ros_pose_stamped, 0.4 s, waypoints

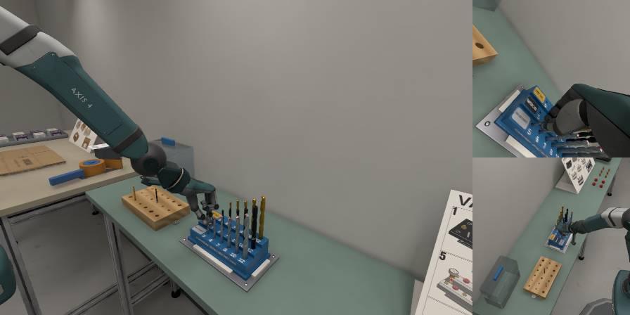R 469 -315 90, -2 -27 -96, 94 -34 8, 0, tips 16 39 125, 16 54 126, 7 44 66. Base. Camera 15 -613 460, 85 40 -33, 44 -90 2
pose: {position: {x: 0.4687, y: -0.3148, z: 0.0905}, orientation: {x: 0.814, y: 0.564, z: -0.087, w: 0.107}}
gripper: {position: 0.0000}
thumb: {thumb_x: 0.0157, thumb_y: 0.0388, thumb_z: 0.1251}
index: {index_x: 0.0161, index_y: 0.0544, index_z: 0.1264}
middle: {middle_x: 0.0068, middle_y: 0.0438, middle_z: 0.0663}
base: {forward: 0.0000, left: 0.0000, turn_left: 0.000}

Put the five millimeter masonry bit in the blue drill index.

pose: {position: {x: 0.4686, y: -0.3146, z: 0.0907}, orientation: {x: 0.814, y: 0.564, z: -0.087, w: 0.106}}
gripper: {position: 0.0057}
thumb: {thumb_x: 0.0155, thumb_y: 0.0302, thumb_z: 0.1245}
index: {index_x: 0.0154, index_y: 0.0632, index_z: 0.1253}
middle: {middle_x: 0.0068, middle_y: 0.0437, middle_z: 0.0683}
base: {forward: 0.0002, left: 0.0000, turn_left: 0.000}
